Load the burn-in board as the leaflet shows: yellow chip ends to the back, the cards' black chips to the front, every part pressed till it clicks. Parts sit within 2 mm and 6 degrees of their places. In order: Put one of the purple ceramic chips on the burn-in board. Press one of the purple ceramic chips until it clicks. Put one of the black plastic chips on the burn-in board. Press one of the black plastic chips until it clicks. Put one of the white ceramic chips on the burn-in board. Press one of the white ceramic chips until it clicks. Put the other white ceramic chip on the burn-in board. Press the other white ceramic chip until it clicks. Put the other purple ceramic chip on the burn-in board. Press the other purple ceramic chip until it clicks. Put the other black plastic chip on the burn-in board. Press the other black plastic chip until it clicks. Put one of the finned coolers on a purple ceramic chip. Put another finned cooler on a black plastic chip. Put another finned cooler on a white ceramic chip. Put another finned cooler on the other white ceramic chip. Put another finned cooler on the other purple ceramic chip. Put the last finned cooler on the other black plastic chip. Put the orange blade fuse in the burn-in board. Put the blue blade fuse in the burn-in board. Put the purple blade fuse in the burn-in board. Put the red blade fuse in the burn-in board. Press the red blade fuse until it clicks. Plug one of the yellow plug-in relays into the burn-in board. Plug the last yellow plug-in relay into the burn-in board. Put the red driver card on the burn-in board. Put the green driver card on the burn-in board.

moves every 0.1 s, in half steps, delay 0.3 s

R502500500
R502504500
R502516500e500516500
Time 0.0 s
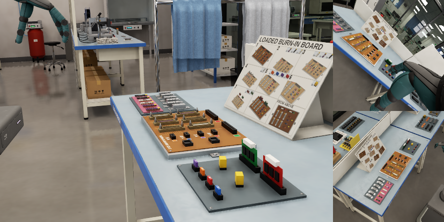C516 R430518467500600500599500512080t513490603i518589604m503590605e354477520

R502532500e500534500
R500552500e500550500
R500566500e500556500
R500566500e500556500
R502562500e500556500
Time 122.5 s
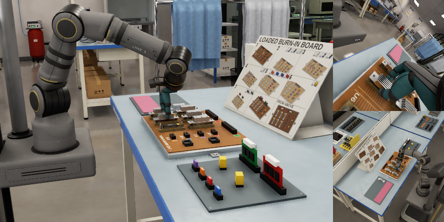C516 R496586548498600502476497597026t513520604i515559605m504559605e434512523

R519450586
R526468622500500498500
R530484640
R530494648498500498500
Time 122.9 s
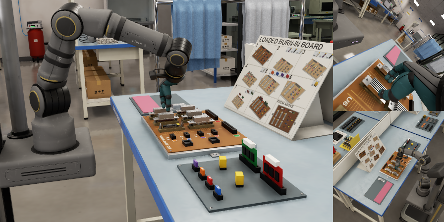C516 R497579552498600502476498597028t513519604i517560605m504560605e433511525

R530498650
R533500651
R532504649500500496500m499500501
R530520640
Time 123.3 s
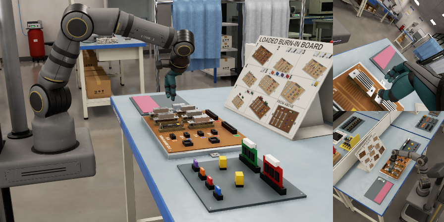C516 R502576573498600501476499597029t513519604i518560606m504560605e437512529

R526538622
R517554586
R511560550500502498500
R504546522
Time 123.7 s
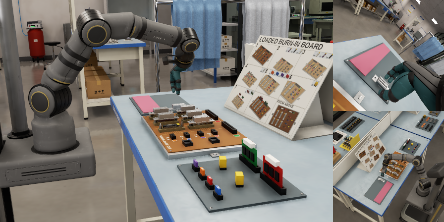C516 R506578596499600500475500597029t513519604i518560606m503560606e446517536

hold
hold
hold
hold
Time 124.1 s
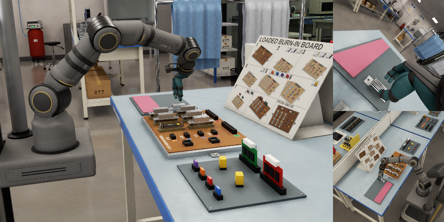C516 R508586605500600500476500597029t513519604i518560606m503560606e452522540

hold
R502510498
R502520496
R502532496
R500536498
R500528498
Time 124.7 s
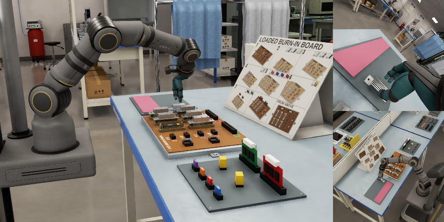C516 R508587605500600500476500597029t513519604i518560606m503560606e453522540

hold
hold
Rt500502501i500496500m500496500
R500500500t500504501i500494500m500494500
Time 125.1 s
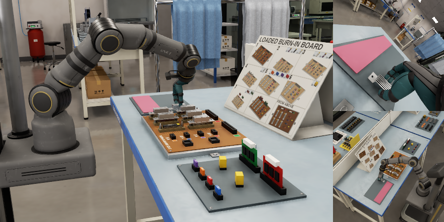C516 R508592605500600500476500597029t513519604i518560606m503560606e454523540

Ri500494500m500494500
Rt500506500i500494500m500494500
Rt500501499i500497499m500498499
Rt501509497i500494498m501497498
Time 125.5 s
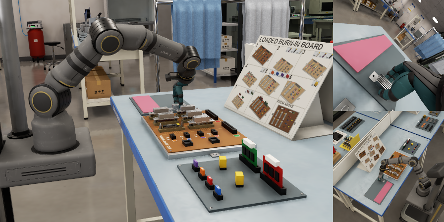C516 R508593605500600500476500597024t513520605i518557606m503557606e454523540

Rt501517495i500490497m501495498
Rt502523493i499488496m501494498
R500496498t502521493m500493497
R500474494t502521493i499486495m500492497
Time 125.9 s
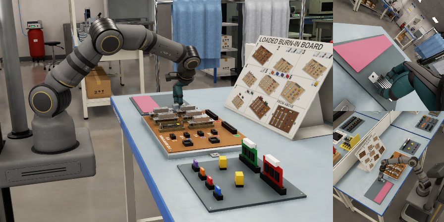C516 R508593605500600500476500597019t513522604i518553605m503554605e454523540

R500450484
R495430452
R491426418
R488440384
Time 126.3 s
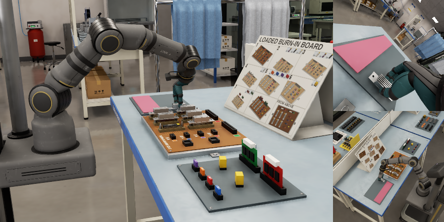C516 R508591604500600500476500597018t513523604i517553605m504554605e454523540

R486458366
R486478354e451476449
R484490350
R484496350
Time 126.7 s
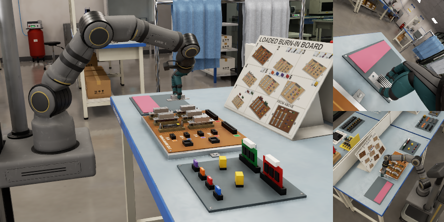C516 R507581592501600500476500597018t513523604i518553605m504554605e448518536

R484498350
R484500350
R483502348
R484506352
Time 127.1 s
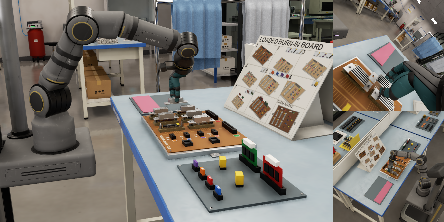C516 R505579569501600501476500597018t513523604i518553605m504554605e440514528

R484510360
R486518386
R491522416
R495518450
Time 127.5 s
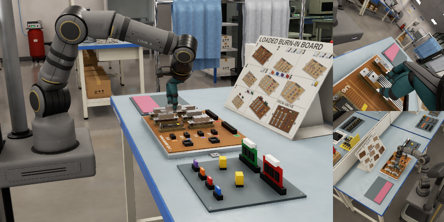C516 R502579545501600501476500597018t513523604i518553605m504554605e436514523

R498510476
hold
hold
hold
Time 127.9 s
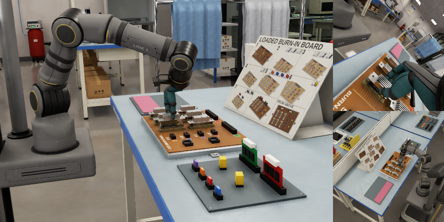C516 R500582532500600501476499597018t513523604i518553605m504554605e435515518

hold
hold
hold
R502500502
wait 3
R500502500502500502500
R500506500502500504500
R502510500
R502514500t503520493
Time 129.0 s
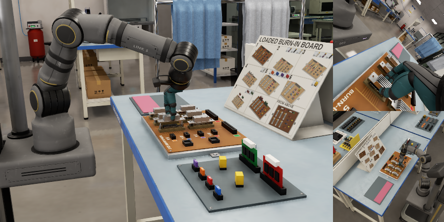C516 R500582532500600500476500597018t513523604i518553605m504554605e435515518

R502514500
R500512500
R500508500
hold
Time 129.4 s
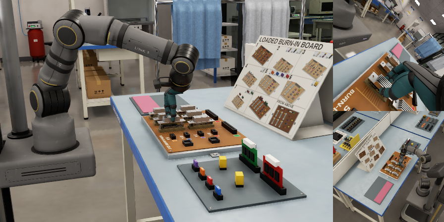C516 R501584532498600501476499597018t513523604i518553605m504554605e436516517

R500502500
hold
hold
R500506500t504530487i499480491m500489495
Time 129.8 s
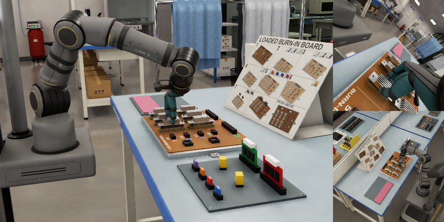C516 R501585532498600501476499597017t513523604i518553605m504554605e437517517

R500514500t505536482i499475488m500486494
R500520500t505537481
R502524500i500475488
Rt505537481
hold
R502520500
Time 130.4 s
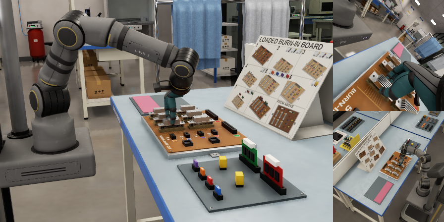C516 R500586532499600501476499597016t513524604i517553605m503553605e437517517

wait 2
R502510500
R502500500t503530487i500481492m501490496
R502498500t501511497i500493498m501496499
Rt500499500i500501500m500501500
Rt500499500i500501500
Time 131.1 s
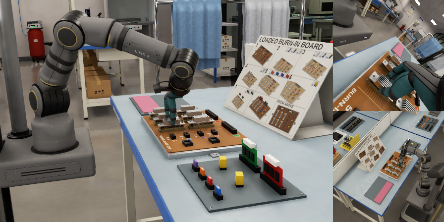C516 R500586532499600501476499597016t513524604i517553605m502553605e437517516

Rt500499500i500502500m499502500
Rt500499500i500502500m500502500
Rt500495500i500505500m500505500
Ri500505500m501505500
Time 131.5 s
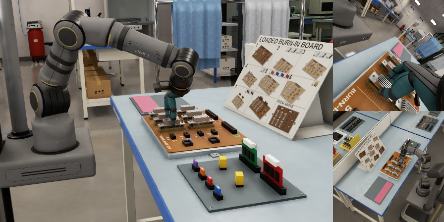C516 R500586532498600501476499597020t513521605i517555605m503554605e437517517

Rt500498500i501503500m501503500
hold
R500498500t500501500
R500482500500504500500t500501500
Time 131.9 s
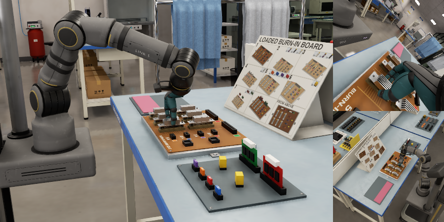C516 R500586532498600501476499597029t513517605i517560605m503559605e437517517

R500468500502510500500t500504500i500498500m500497500
R502466500502524500500t500506500i500495500m500495500
R500476498502538500500
R500488498502548498500t500505500i500495500m500495500
R500494498502552498500i500498500m500499500
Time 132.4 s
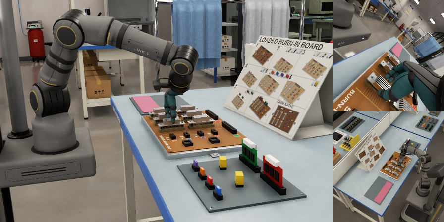C516 R500583532499600502479498598026t513520605i518559605m503558605e436516517

R500496498502552498500t501515495i500491497m500495498
R502496498502552500500t500502500i500498500m500499500
R502496498500552500500t501513495i499491497m500495498
R502494498500554498500t499494502i500503501m500500501
